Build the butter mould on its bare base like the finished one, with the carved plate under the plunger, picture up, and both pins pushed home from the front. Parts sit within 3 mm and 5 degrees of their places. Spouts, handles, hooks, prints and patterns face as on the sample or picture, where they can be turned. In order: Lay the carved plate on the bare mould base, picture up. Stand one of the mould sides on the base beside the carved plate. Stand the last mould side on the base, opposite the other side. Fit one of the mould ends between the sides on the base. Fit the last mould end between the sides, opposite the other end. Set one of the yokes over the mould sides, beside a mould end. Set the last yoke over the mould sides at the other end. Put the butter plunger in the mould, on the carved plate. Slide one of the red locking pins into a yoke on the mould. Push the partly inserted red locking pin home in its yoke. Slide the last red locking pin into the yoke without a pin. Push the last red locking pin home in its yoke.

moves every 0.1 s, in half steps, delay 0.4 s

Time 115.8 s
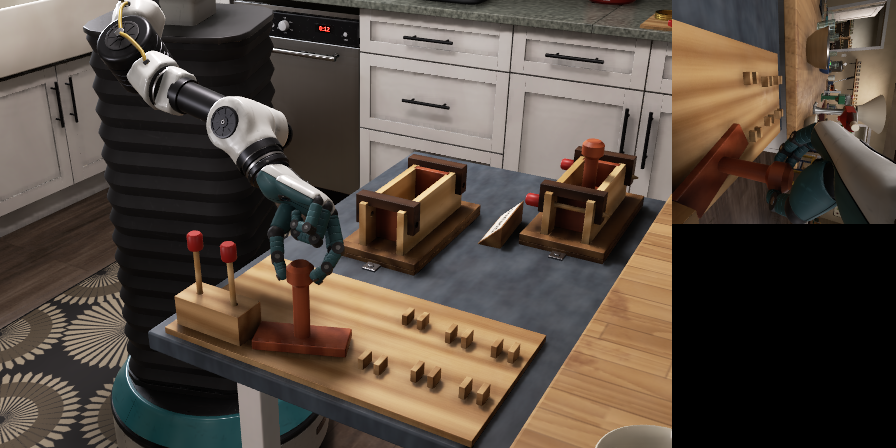C525 R488628485490571430599500486029t515523624i524568625m506566625r490540559l479539554e414582583

R544402588504468504500
R549412597504464504500r500501499l500501499
R549436606506460503500
R546462609504458501500
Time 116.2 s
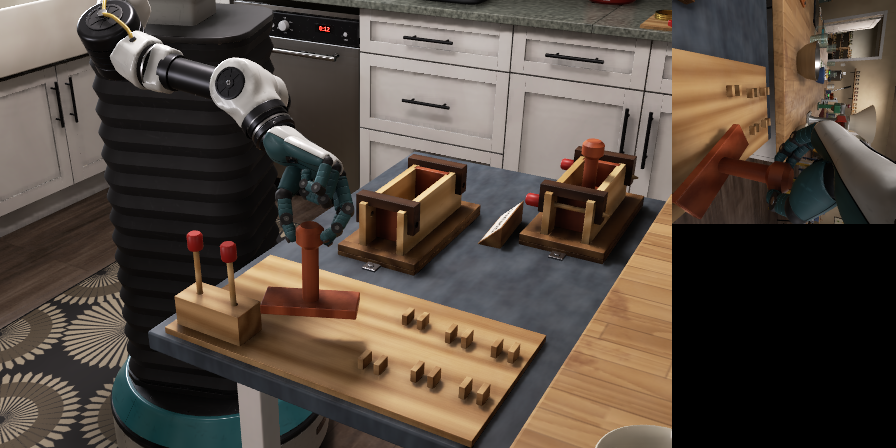C525 R492614490495572431600502494029t515523624i524568625m506566625r490541557l479540552e408575579

R543482612503456500500r499502499
R541488615501456499500
R538492618500456497500
R534494616498456496500
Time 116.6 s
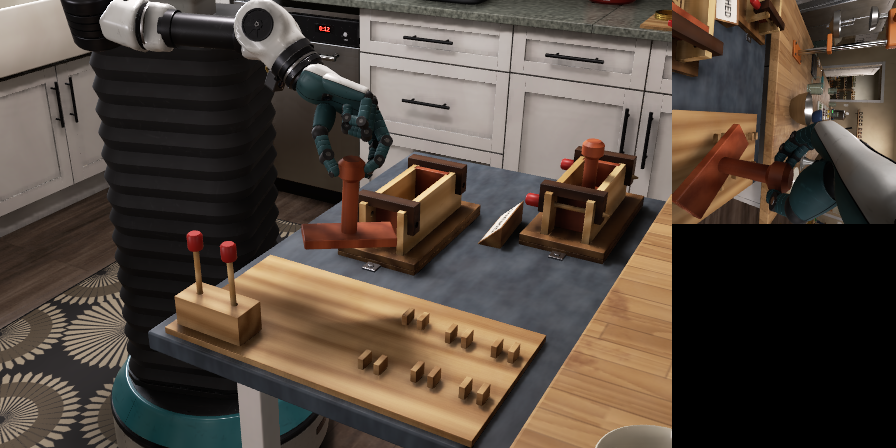C525 R506601509510575434598505520029t515523624i524568625m506566625r490542556l478541551e403562575

R528496616498454493500
R525498619498454493500
R520500617497456492500
R517500614497456492500
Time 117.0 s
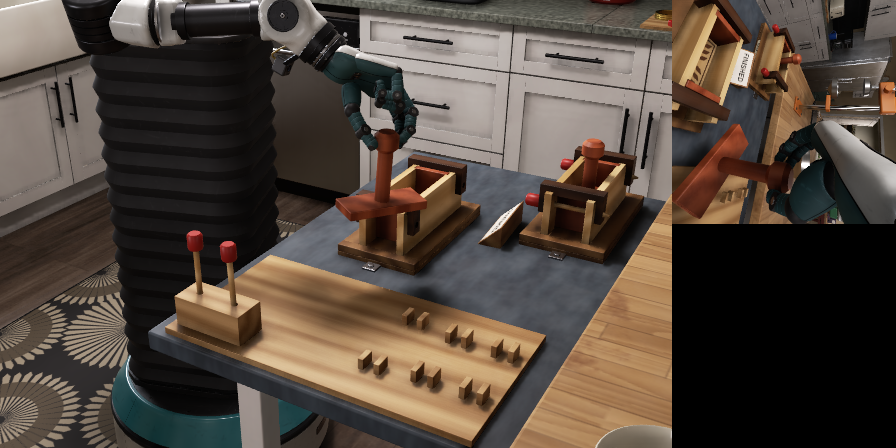C525 R518600532529576441587504548029t515523624i524568625m506566625r489543555l478542551e404564575

R509498596497462492500
R503502576497470492500
R496518545497484494500
R491534522500492497500
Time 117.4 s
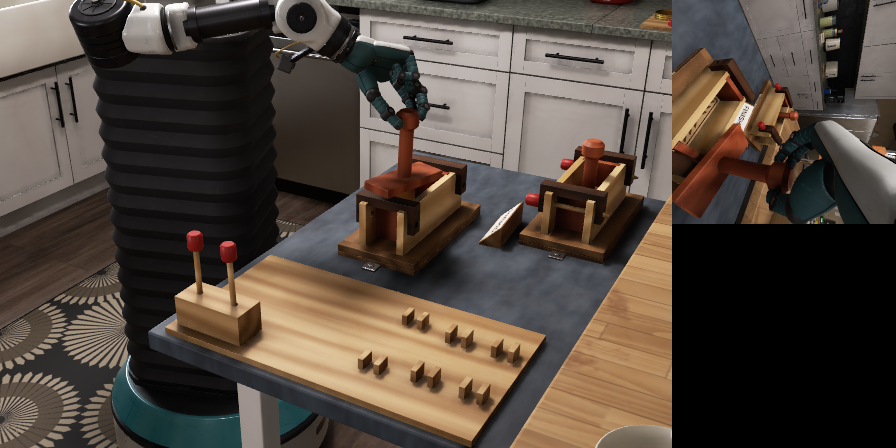C525 R526601557549573453568502573029t515523624i524568625m506566625r489543555l478542551e405570577

R489528506
hold
hold
hold
